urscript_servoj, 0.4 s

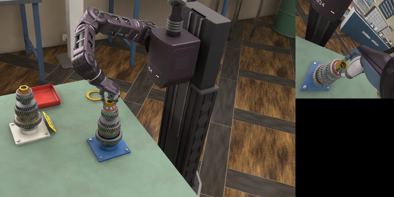R joints 114 -1 -112 73 158 -81 -99, 391 120 234, 0 0 -100, -93 38 0, 17, tips 12 19 105, 13 58 105, 5 38 53, -9 36 47, -18 35 43. Torso joints 589. Base. Camera 846 1045 992, -46 -68 -58, -86 50 10
servoj([1.9901, -0.0178, -1.9588, 1.2750, 2.7535, -1.4155, -1.7297])
rq_move(203)
set_thumb([0.012, 0.019, 0.105])
set_index([0.013, 0.058, 0.105])
set_middle([0.005, 0.038, 0.053])
set_ring([-0.009, 0.036, 0.047])
set_little([-0.018, 0.035, 0.043])
set_torso([0.589])
set_base([0.000, 0.000, 0.0000])

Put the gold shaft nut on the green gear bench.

servoj([2.0608, -0.0288, -2.0258, 1.2640, 2.8539, -1.4061, -1.7679])
rq_move(252)
set_thumb([0.013, 0.032, 0.101])
set_index([0.015, 0.046, 0.102])
set_ring([-0.009, 0.035, 0.047])
set_base([0.000, 0.000, -0.0002])
